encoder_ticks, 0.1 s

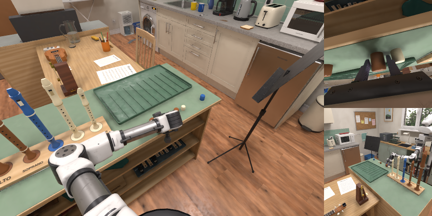R joints -57 74 102 113 -27 -91 -98, 796 76 23, 55 43 -72, -62 79 0, 45. Torso joints 668. Base. Camera 252 4 644, 72 3 -69, 5 -100 0
1404,2893,3209,3332,1742,1009,932,45,668,0,0,2048

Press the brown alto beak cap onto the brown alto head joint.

1407,2893,3211,3331,1744,1006,932,5,668,0,0,2048
